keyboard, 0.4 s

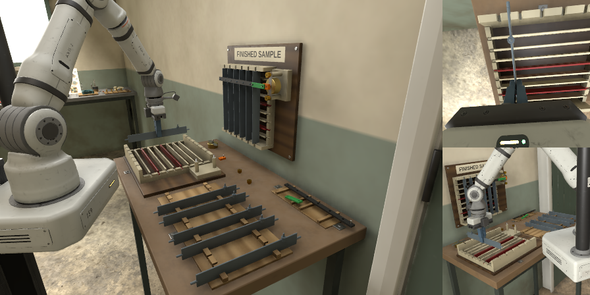R -270 329 1085, 0 100 0, 47 0 -88, 2. Base. Camera 423, -1 34 94, 100 3 0

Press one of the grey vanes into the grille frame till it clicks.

> a7 f17 w16 x2
